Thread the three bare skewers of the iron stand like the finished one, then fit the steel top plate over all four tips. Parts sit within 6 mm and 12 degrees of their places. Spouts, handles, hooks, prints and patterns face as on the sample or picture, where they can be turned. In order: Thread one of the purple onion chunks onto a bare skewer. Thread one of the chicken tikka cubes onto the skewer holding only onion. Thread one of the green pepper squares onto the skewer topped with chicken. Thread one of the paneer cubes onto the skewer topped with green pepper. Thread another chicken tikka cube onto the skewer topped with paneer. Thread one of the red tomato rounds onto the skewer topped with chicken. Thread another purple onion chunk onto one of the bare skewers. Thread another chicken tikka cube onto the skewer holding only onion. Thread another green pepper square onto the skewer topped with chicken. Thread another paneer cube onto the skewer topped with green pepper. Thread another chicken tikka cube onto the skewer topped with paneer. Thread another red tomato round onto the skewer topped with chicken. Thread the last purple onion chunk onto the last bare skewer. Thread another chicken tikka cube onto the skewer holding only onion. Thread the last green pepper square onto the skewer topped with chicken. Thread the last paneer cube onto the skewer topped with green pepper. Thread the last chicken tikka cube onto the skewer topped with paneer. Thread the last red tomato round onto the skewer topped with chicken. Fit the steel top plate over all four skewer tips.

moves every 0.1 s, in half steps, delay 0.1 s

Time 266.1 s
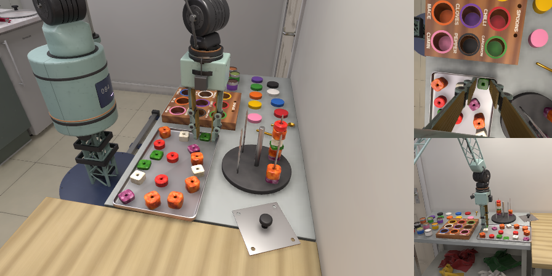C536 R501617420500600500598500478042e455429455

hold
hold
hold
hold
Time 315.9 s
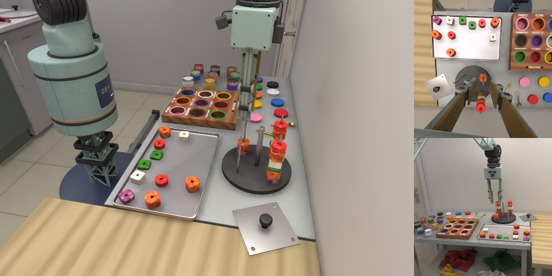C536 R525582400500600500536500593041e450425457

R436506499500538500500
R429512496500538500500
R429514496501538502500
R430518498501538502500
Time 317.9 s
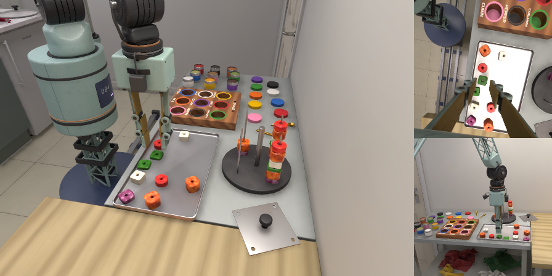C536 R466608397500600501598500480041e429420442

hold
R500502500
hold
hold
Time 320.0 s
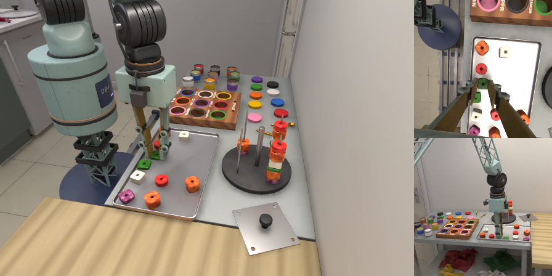C536 R466616397500600500597500475031e433426438

R503460500500492500500
R507448500500482500500
R520442501500472500500
R531442503501466502500
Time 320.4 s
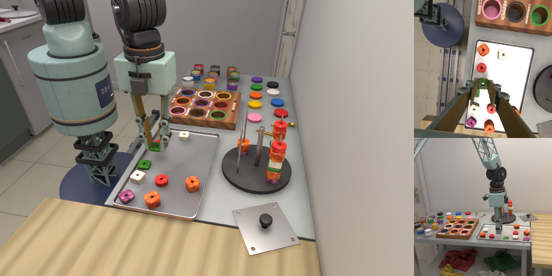C536 R467607397500600499599500484031e430421442

R543446502501464502500
R550450502502462499500
R557458502502462499500
R560462502500464500500
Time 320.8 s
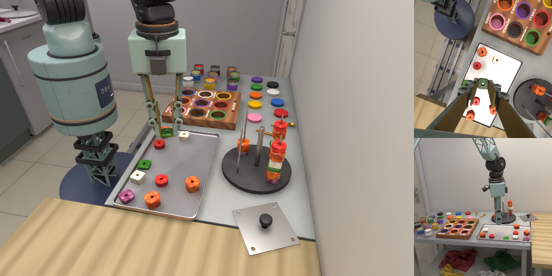C536 R478595397500600500599500515031e430416450

R561464504500464500500
R562466501502464499500
R564468501502462499500
R566472503500462497500
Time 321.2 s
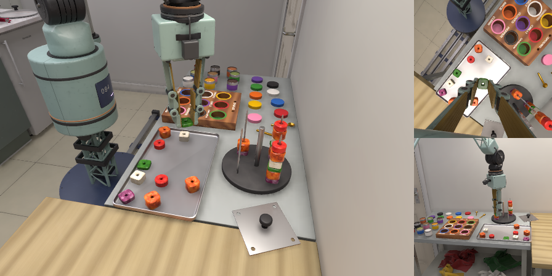C536 R492587398499600500591501542031e435416454

R564472504500464497500
R564474501500464497500
R567474502499464498500
R567476502499464498500
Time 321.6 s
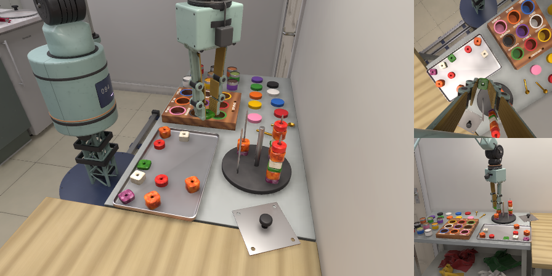C536 R506581399499600500576501565031e440418457

R567478502500462497500
R567482502502462499500
R561482504500464497500
R556486503500464497500
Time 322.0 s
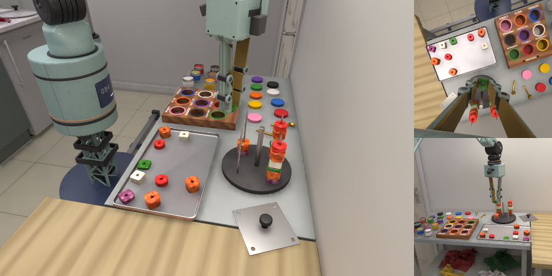C536 R520577399499600500555500584031e446421458

R543490502499464498500
R534498500499464498500
R521500502500470497500
R512500499500478497500
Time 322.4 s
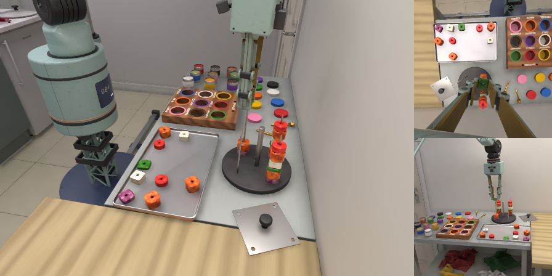C536 R527575400499600500531500595031e450424458

R507504500500488497500
hold
hold
hold
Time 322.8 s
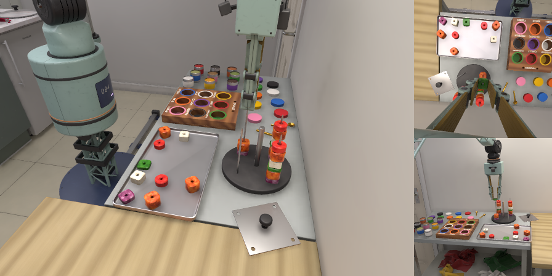C536 R528576400500600500526500597031e451424458

R500510500
R500520500
R500526500
R500528500
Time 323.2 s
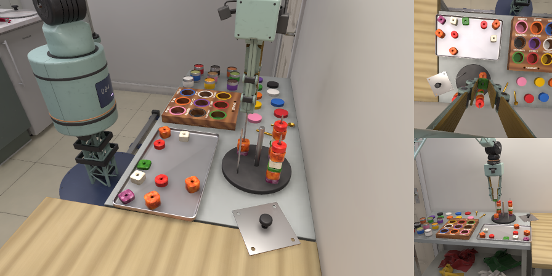C536 R528579400500600500526500597031e452425457

R500542500
R500564500
R500582500
R500588500
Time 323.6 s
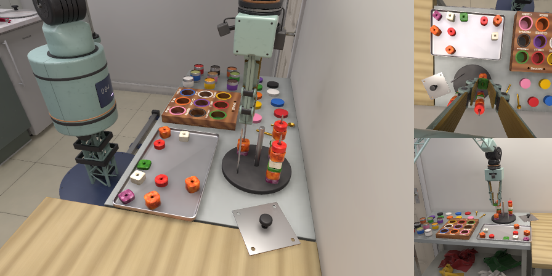C536 R528588400500600500526500597031e454428455

R500582500
R500566500
R500542500
R500526500
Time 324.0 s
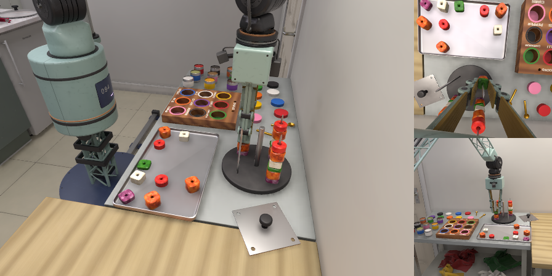C536 R528602400500600501526499597031e460436451

hold
hold
hold
R500506500498498501510
hold
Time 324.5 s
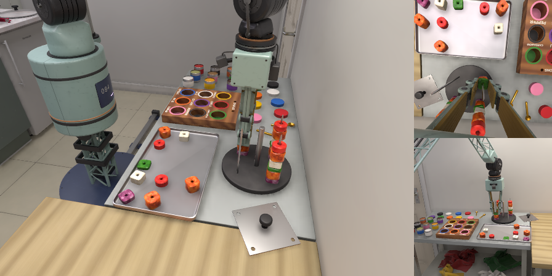C536 R528604400500600500526500597031e461437450

R500506500500500500500
hold
R500486500
R502466499
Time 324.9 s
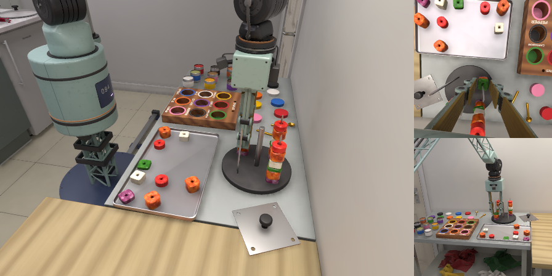C536 R528605400500600500526500597042e461437450

R500438500500500500493
R500412500
R497400500
R491404497501502502500
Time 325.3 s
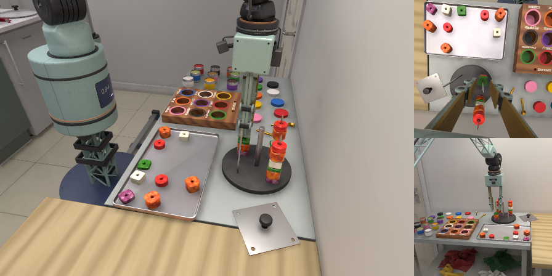C536 R528593400500600500526500597042e456431454

R468428488501504502500
R438452477501504502500
R414478467501504502500
R403500463501504502500
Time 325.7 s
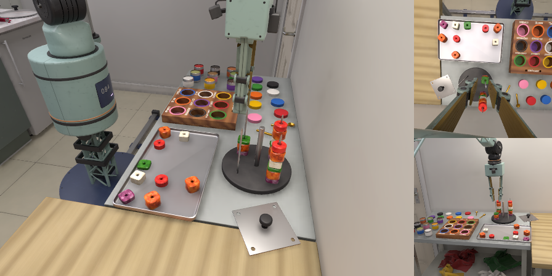C536 R521576397500600499528500596035e447422457

R400518462501504502500
R399524463501506502500
R400532462
R403536463500504503500
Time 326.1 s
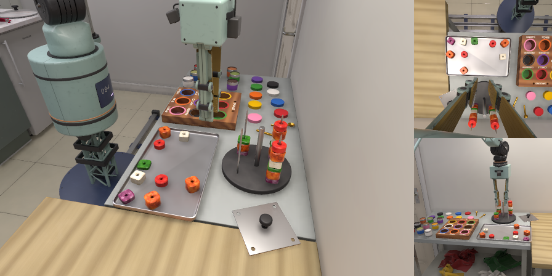C536 R500579389501600500531499595035e435417452

R404542464500506503500
R406544466
R408550466498504504507
R411556467498506504500
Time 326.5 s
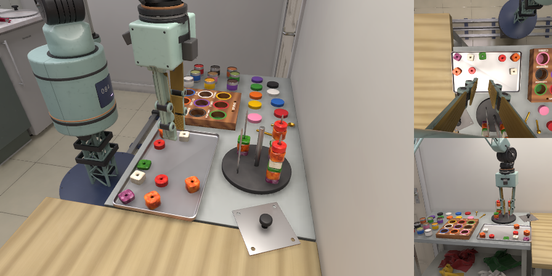C536 R477589380502600501534499594035e425418442

R419562468500506503500
R427566473500504503500
R446560482498504504500
R469548490497504502500
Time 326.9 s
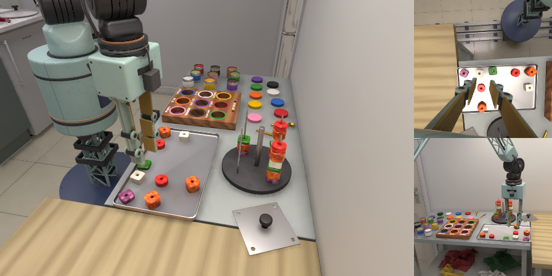C536 R462600374501600501538499593042e422422434

R488532494
R496518498
R500508500
R500502503
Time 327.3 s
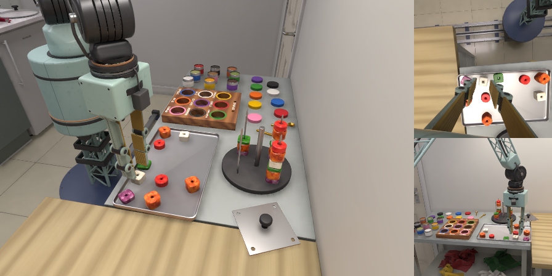C536 R458608373501600500539500592042e422426429

hold
R500500500
hold
R500510500500500500493
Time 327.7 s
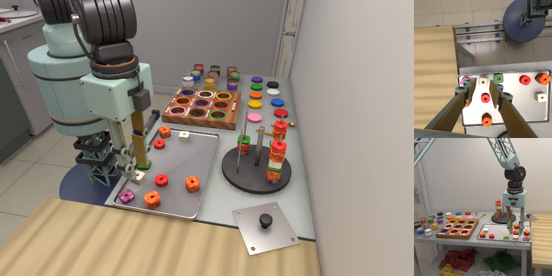C536 R458608373500600500539500592042e422426429

R500528500
R500538500
R500532500
R500520500500500500500
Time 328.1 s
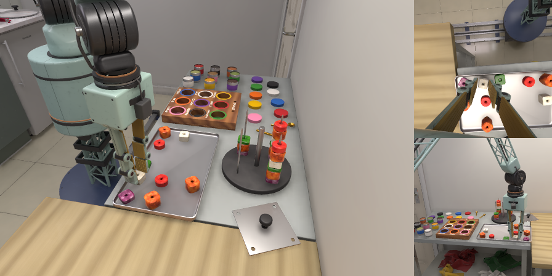C536 R458614373500600500539500592035e424429427

hold
R500502500
R500500500500500500491
hold
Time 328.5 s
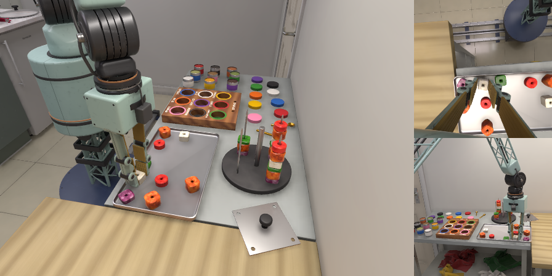C536 R458616373500600500539500592035e425431425

hold
hold
hold
hold
R500478500
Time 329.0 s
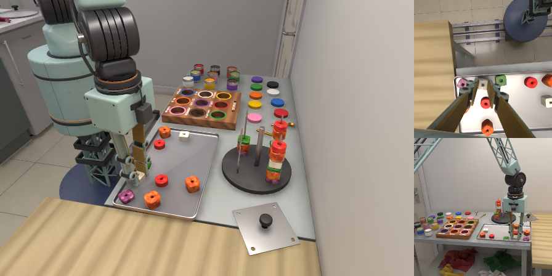C536 R458616373500600500539500592028e425431425

R504454502
R520428508500498500500
R540420516500496500500
R563422524501494502500
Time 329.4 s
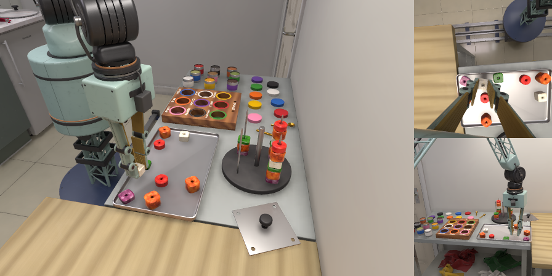C536 R459607373500600500539500592028e423426430

R579432530501494502500
R591444532
R593450535502496499500
R596454536502494499500
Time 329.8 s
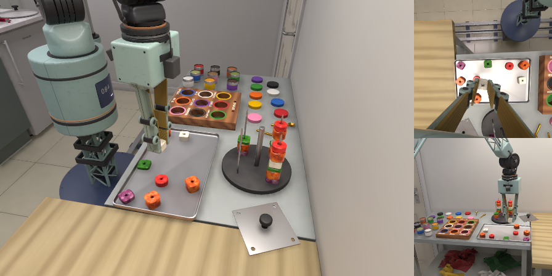C536 R475592379499600499535501594028e427419442

R598460536502494499500
R598464536502494499500
R598466536500494497500
R600470538500494497500
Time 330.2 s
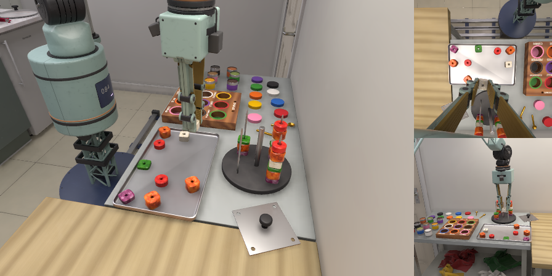C536 R498582388499600499531501595028e438419452

R600472538
R596476536502496496500
R589480533502494496500
R569488525
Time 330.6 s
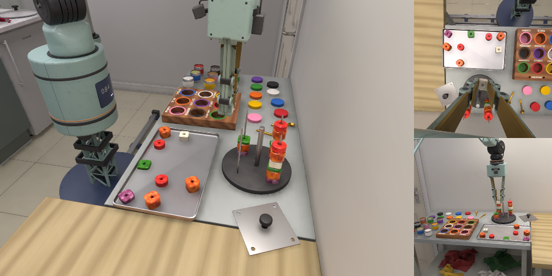C536 R517576396499600499528501596028e445421456

R549496517500496497500
R523500508
R509504503
R503504500
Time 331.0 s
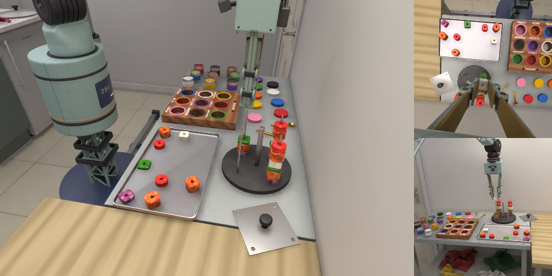C536 R528575400499600499525501597028e450424459

hold
hold
hold
R500510500
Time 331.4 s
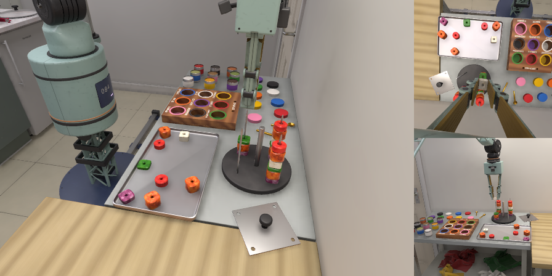C536 R528575400500600500525500597028e450424459

R500518500
R500522500
R500524500
R500538500
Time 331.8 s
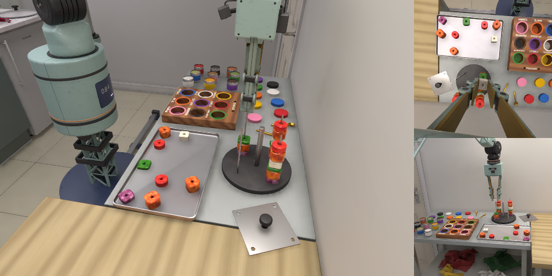C536 R528578400500600500525500597028e451425458

R500556500
R500572500
R500578500
R500572500
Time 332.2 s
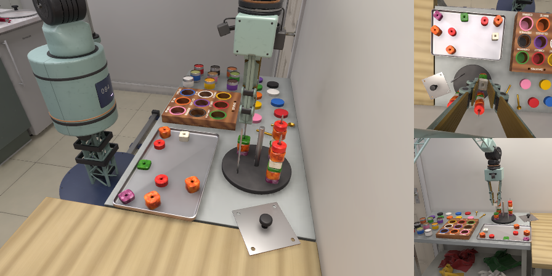C536 R528588400500600500525500597028e455429455

R500558500
R500538500
R500522500
hold
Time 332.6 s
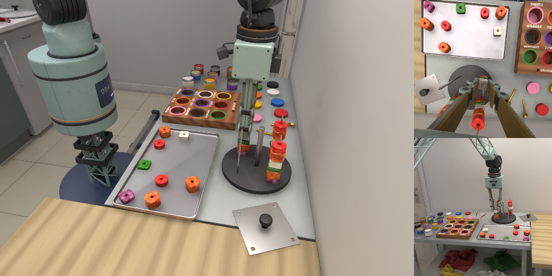C536 R528600400500600500525500597028e459435452

hold
R500504500500500500514
hold
hold
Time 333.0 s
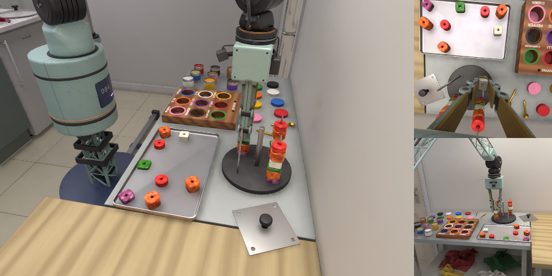C536 R528601400500600500525500597032e459435452

hold
R500488500
R500470500
R500446500
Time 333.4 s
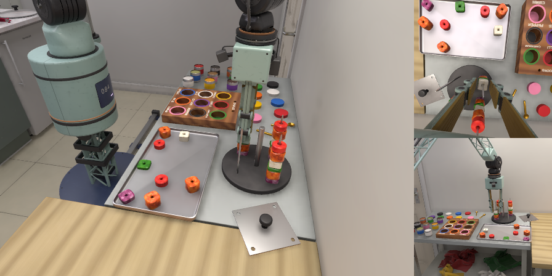C536 R528600400500600500525500597042e459435452

R500422500
R495422503501498502500
R487442506501492502500
R466474514501484502500
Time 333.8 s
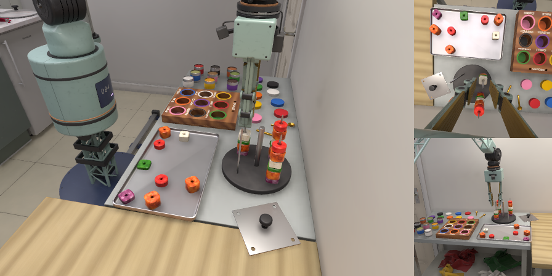C536 R528586400500600500525500597042e454428456

R437496525501478502500
R414508533500474500500
R407518538500474500500
R403522539501474502500
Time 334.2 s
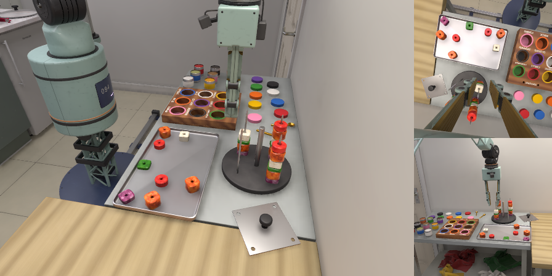C536 R516583405501600499510501600042e446420459

R404526537502474503500
R406530536502474503500
R407534538502474503500
R409538537502474503500
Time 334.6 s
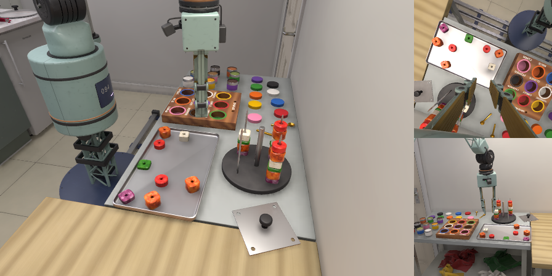C536 R495589413502600499490501599042e437413462

R410542536501474504500
R418548533501474504500
R429554528502474503500
R449552518502478503500
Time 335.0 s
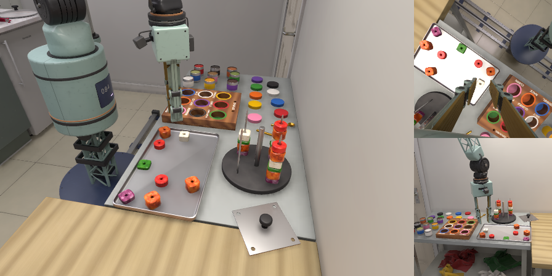C536 R474599421501600499468501595042e432412459

R471544511501482504500
R487528506500488503500
R497516502
R498508501501498502500
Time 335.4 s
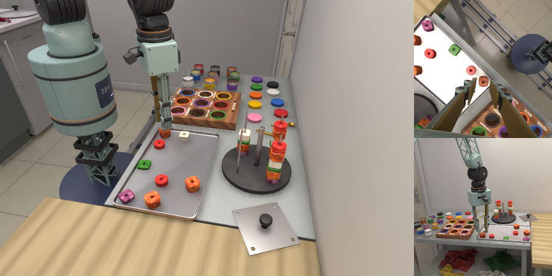C536 R468608423501600500457501590042e434415456

hold
hold
hold
hold
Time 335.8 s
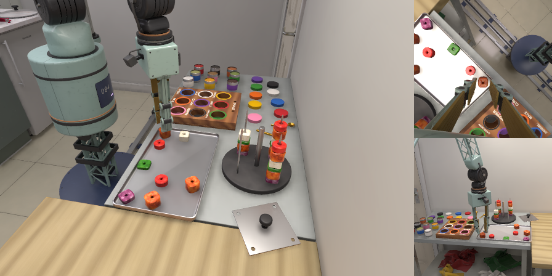C536 R468608424500600500456500590042e435415455

R500516500
R502530499500502500500
R502530499
R500518500
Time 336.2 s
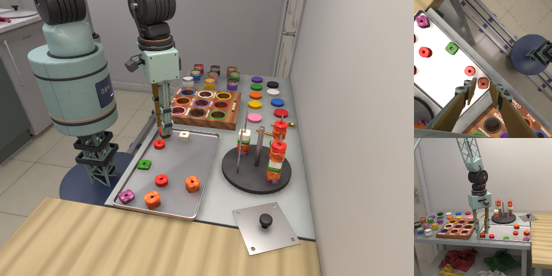C536 R468613423500600500457500590042e437418454

R498510501
R500506500
hold
R502500499500500500487
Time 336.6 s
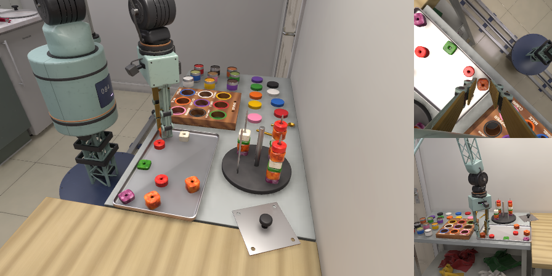C536 R468615424500600500457500590042e438419452

hold
R500500500
hold
hold
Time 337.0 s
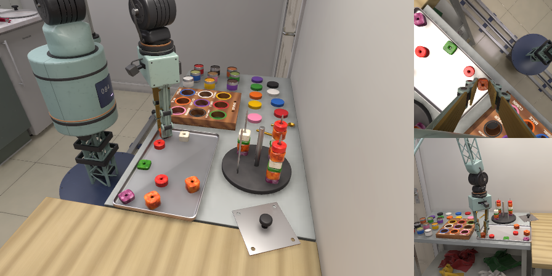C536 R468615423500600500457500590032e439420452

hold
hold
R500500500500500500496
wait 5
R500478500
R503454498
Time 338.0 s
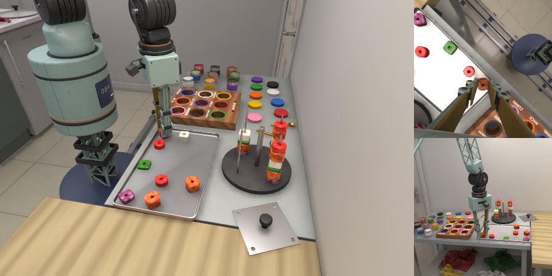C536 R468614423500600500457500590031e439420452

R519434492500506500500
R543428482500514500500
R566430476501522502500
R580434468500528500500
